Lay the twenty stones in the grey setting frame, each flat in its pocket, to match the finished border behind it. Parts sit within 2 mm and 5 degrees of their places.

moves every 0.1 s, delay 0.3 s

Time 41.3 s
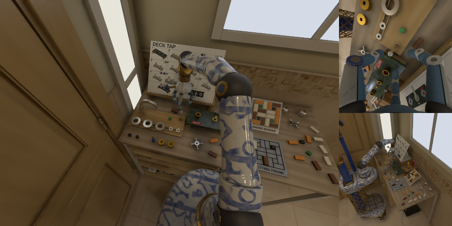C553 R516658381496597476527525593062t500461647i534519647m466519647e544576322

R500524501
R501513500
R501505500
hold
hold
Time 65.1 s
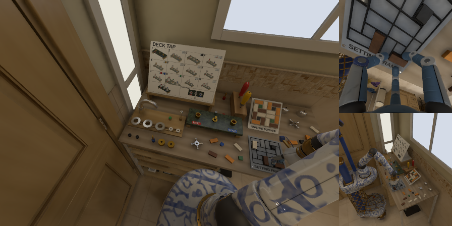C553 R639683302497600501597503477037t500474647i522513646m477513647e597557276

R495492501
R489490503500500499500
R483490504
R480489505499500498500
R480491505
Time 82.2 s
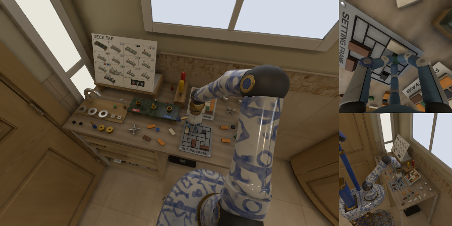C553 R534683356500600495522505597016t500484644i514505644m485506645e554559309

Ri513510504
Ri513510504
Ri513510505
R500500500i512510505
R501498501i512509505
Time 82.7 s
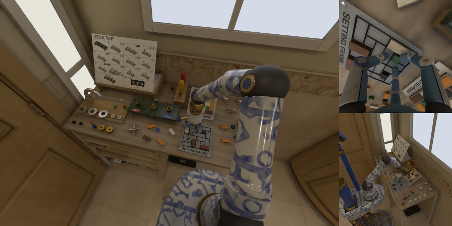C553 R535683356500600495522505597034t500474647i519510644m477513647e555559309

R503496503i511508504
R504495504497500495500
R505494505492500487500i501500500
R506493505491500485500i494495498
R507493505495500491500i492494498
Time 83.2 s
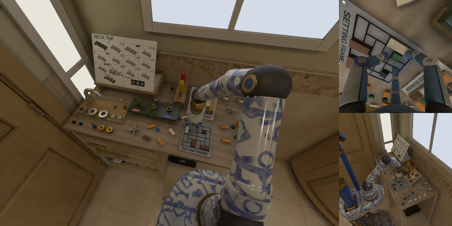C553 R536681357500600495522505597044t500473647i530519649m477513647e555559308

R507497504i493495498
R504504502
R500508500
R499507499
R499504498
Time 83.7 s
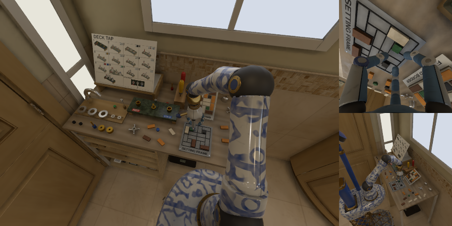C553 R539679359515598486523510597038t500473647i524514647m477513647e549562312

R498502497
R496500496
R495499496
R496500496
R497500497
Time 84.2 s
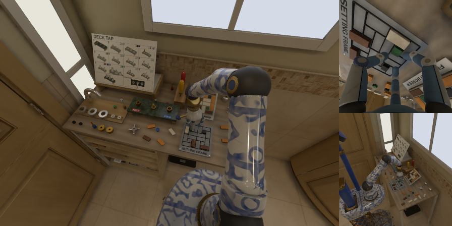C553 R538681358515598486523510597038t500473647i523514647m477513647e548562313

hold
R499500499
R500499499
R500496500
R501492500i501498500
R501489500
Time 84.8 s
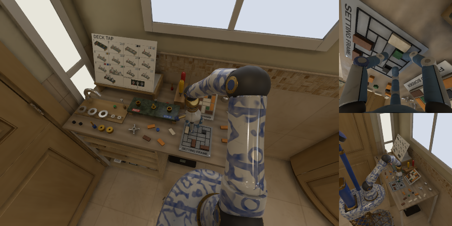C553 R537681357515598486523510597037t500473647i522514646m477513647e547562312

R500486500
R500485501
R500488500i500501500
hold
R500499500
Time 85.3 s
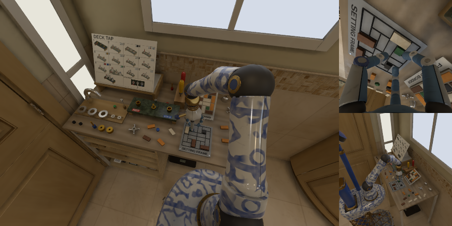C553 R537676357515598486523510597037t500473647i523513647m477513647e548559309

hold
hold
R504500499t500498500i502501500m498501500
R510500498
R521501496500504499500
R530502494501508499500
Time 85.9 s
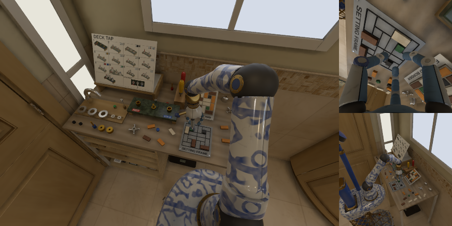C553 R537674357515598486523510597038t500473647i523514647m477513647e548558309

R539503492502512498500
R545503491503515498500e518495493
R548503490503517497500e519496493
R549503490503518497500
R548503490504518499500
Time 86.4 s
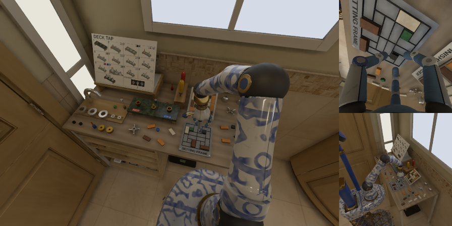C553 R549675354515598486533508594042t500472647i525515647m475514647e552556307

R547503490505518501500
R549503490506518502500
R549503490507518504500
R544503491508518505500
R537503492507517505500
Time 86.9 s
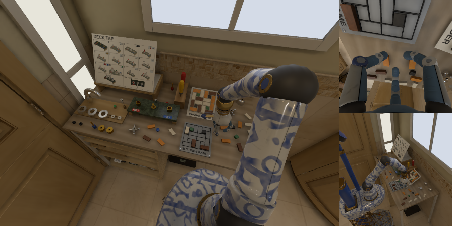C553 R575677349513598488562502578042t500472647i525515647m475514647e563555302

R528503494506514505500
R518503496504510504500
R509501498502505502500
hold
hold
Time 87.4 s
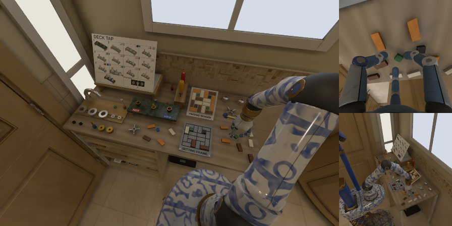C553 R596679344502600498583500556042t500472647i525515647m475514647e576555296

hold
hold
hold
R500510499500499500500t500506500i495497500m505497500
R500519499t500512500i490494500m510494500
R500518499501499499500t500513500i489494500m511494500
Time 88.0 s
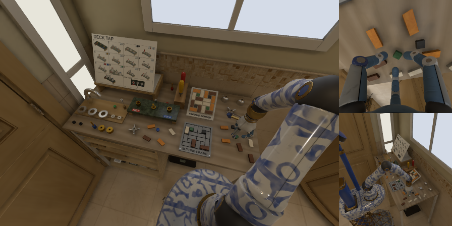C553 R598679344500600500586500552042t500472647i525515647m475514647e578555295

R500509500t500502499i498499499m503499499
R500503499500500500500t500505498i493496497m507496497
Rt500502499i498499499m502499499
Rt500506499i494496498m506496498
Rt500505498i493496497m508496497
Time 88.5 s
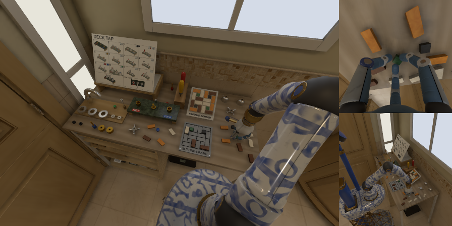C553 R598685344501600500585499553022t500482646i517510646m483510647e580558298

hold
Rt500502499i494498498m506498498
Rm506499498
R500500500i493499498
R500496500t500501500i492498497m508498497
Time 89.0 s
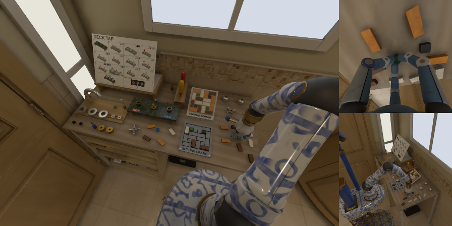C553 R598685343500600500585500553012t500489644i515506645m486505645e580558298

R499491500500499500500t500502499i491498496
R492484498500495500500
R483479496500491500500
R467482493500486500500
R453488490500482500500i492498497
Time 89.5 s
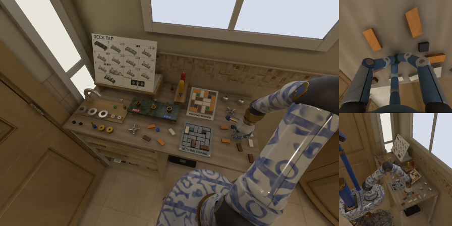C553 R598683343500600500584500554011t500490644i514505645m486505646e579557296

R445494489500479500500e479487492
R445498488500479500500e480490495
R445500488500479500500m509499496e479492498
R446501489499479500500
R452502490499479500500
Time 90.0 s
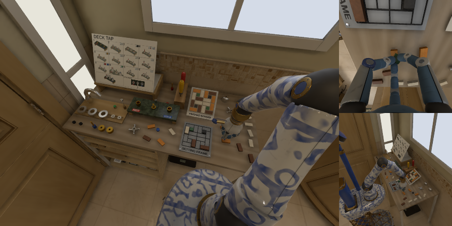C553 R576676339501600501564499577010t500491643i514505645m486505646e570548291

R461504492500480500500
R474505494500484501500
R485506497499489501500
R493504499500494500500
hold
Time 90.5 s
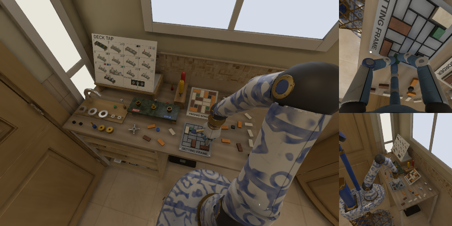C553 R551677334502600501531499595010t500491643i515505646m486505646e559546291

R500500499
hold
hold
hold
R500500500497500502500
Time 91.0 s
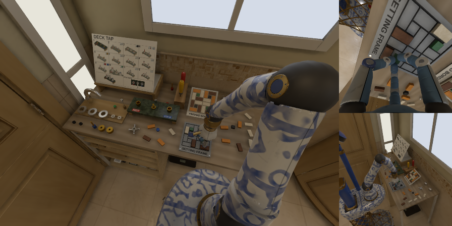C553 R548679333501600501524499597010t500491643i515505646m486505646e557546293

R499500500494500503500
R500503500
R500506500
R500507500
R500507500
R500507500
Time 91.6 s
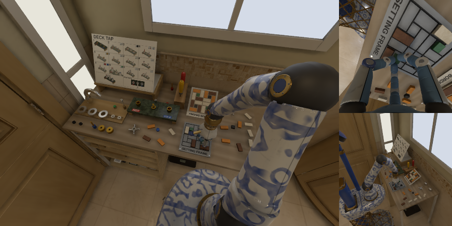C553 R548679333499600496524504597010t500491643i515505646m486505646e560548294

R500506500
hold
hold
R500501500
Rm508499497
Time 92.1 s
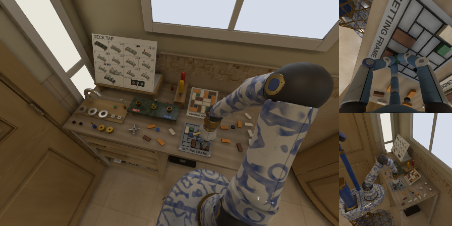C553 R548683333499600496524504597010t500491643i515505646m486504645e560550297

Rt500495501i496501498m504502498
R500500500t500487503i504506500m495506500
Rt500482503i510509501m490510501
Rt500482504i511510502m489509502
Rt500484502i508506501
Rt500487502
Rt500489502
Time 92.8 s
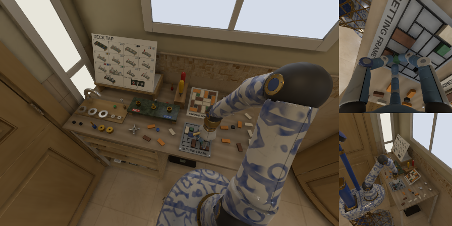C553 R548683333499600496524504597022t500483644i517509645m483509645e560550297

hold
R500500499
R500498500t500502500
R501494501t500504500
R504492502500498500500t500506500
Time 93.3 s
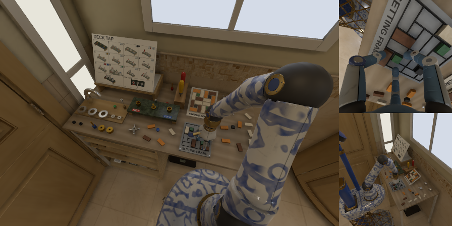C553 R548683333499600496524505597046t500466647i525515646m475515647e560550297

R514491507500493500500
R524492513500486501500
R534495518500477501500
R540497521500471502500
R541499522501468502500
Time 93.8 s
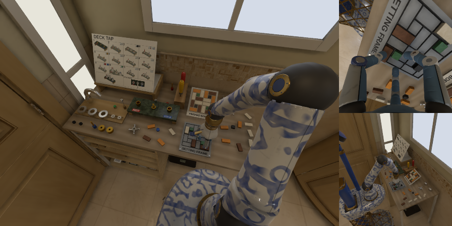C553 R551680335499600496519504598043t500470647i525515646m475515647e562549295

R542500522501467501500e535517500
R542500522501467501500
R543500523502467501500
R542500522502467501500
R541500522503466500500
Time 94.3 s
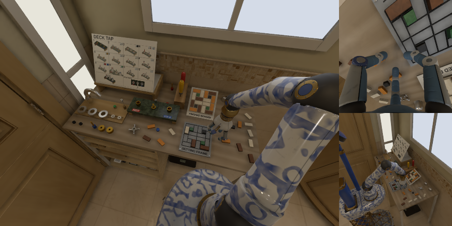C553 R571679345499600495468504595043t500471647i525515646m475515647e578555295

R538501520503467500500
R534501517503468500500
R525501513502473500500
R516502509502481499500
R507502504501490499500
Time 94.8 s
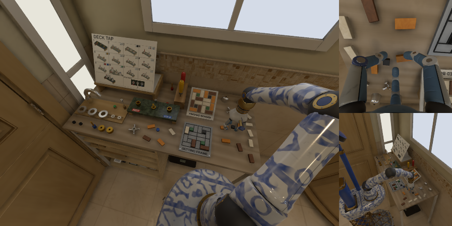C553 R593679357499600498419501559043t500471647i525515646m475515647e594566294

R502500501
hold
hold
R499500500
hold
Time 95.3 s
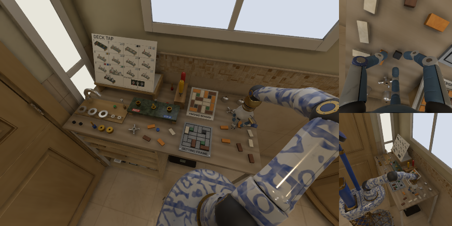C553 R601679361500600499405500533043t500471647i525515646m475515647e599571294

R499500500
R499500500
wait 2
R500509501501496500500t500504499i498499500m503498500
R501517501501493500500t500510499i493496500m508496500
R501516501t500513500i490494500m511494500
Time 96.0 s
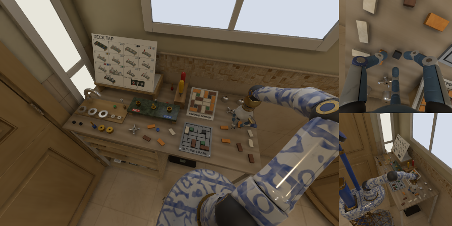C553 R601679361500600500406500533043t500471647i525515646m475515647e598571294

R501509500500498500500t500511500i490494500m510494500
Rt500502499i497498499m504498498
Rt500505498i493496497m508495497
Rt500504498i493496497m507496496
hold
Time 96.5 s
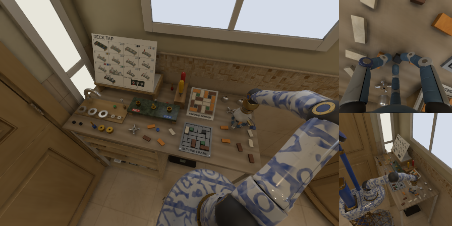C553 R601685361500600500404500526021t500483647i517510647m484510647e600574296

Rt500503499i493497497m507497497
Ri493497497m508497497
Rt500502499i492497496m508498496
hold
hold
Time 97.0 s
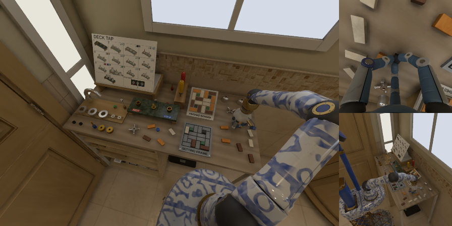C553 R601685361500600500404500526013t500488644i515506646m486505645e600574296

hold
R500496500
R499490499500501500500
R492483497500506500500
R483479494500513500500
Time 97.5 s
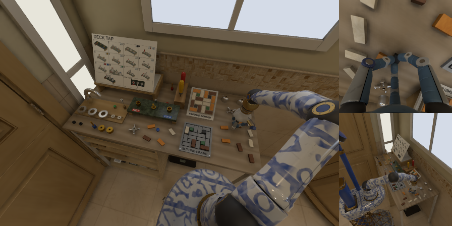C553 R601685361500600500404500526011t500490644i515506645m486505645e600574296

R467482489500521500500
R454488484500526500500e475474497
R448494482499529500500
R446498481499530501500
R446499481500530501500
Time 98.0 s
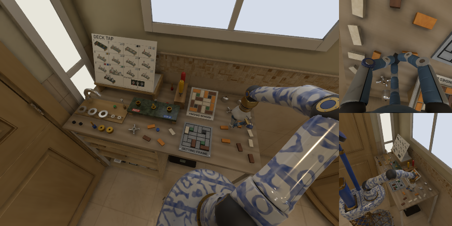C553 R591677358500600501412500548011t500490644i515505645m486504645e591563293

R446499481500530500500
R447500481499530500500
R446500482499530501500
R447500482500529501500
R448500482500529500500
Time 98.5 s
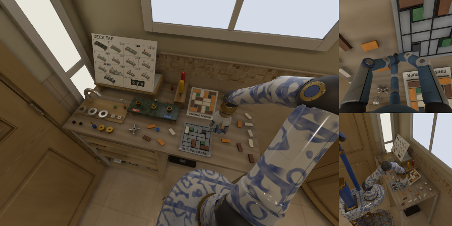C553 R565676349501600501445499584011t500490644i515505645m486504645e576554294

R454502484500530500500
R462504487500529501500
R475506491500524501500
R485506495500517500500
R493504498500509500500
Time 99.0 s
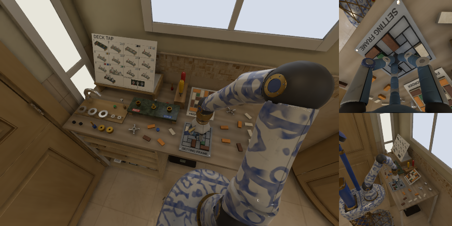C553 R538676340501600501497499600011t500490644i515505645m487504645e556548295

hold
hold
hold
hold
hold
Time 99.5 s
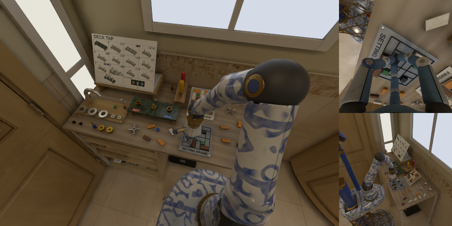C553 R530678337501600501523499597011t500490644i515505645m487504645e548548296

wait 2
R501500501497500501500
R501501502495500501500
R501504502496500501500
R500506501
R500507500
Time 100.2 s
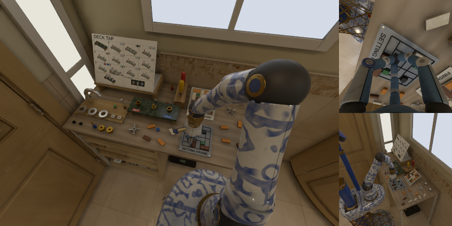C553 R530678338500600499523501597011t500490644i515505645m487504645e549548297

R500507500
R500507500
R500506500
hold
hold
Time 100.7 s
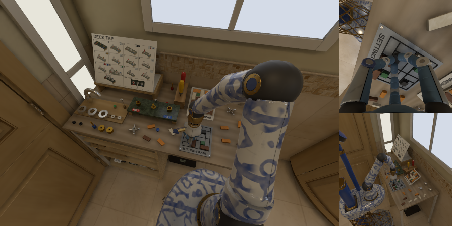C553 R530682338499600496523504597011t500490644i515505645m487504645e550551301

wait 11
Rt500497501i494500498m504501499
Rt500487502i504506500m494507501
Rt500477503i513511501m484513503
Rt500477502i516512501m481514503
Ri513509501m480514503
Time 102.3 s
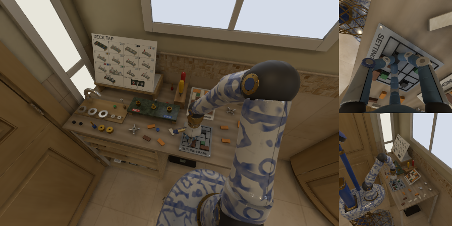C553 R530683338500600497523504597011t500489644i516505645m487504644e550552302

Rm480513503
Rm482512503
Rm484511503
R501501500m486510503
R501500500
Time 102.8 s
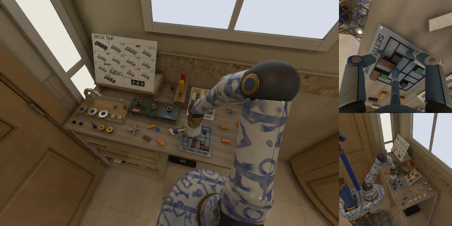C553 R530683338500600497523503597053t500463647i531518647m474515644e550552301

R500496500m503497500e506499498
R500492499m509494499
R494487499500502500500m509493499
R483483498500505500500
R471485497500510500500m503498500
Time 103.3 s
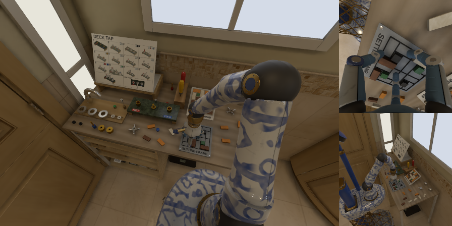C553 R530682338500600496523504597066t500463647i532518647m459525647e551551301

R462490497501514499500
R457495496501515499500
R455498496501516500500
R455500495501516500500
R455501495501516500500
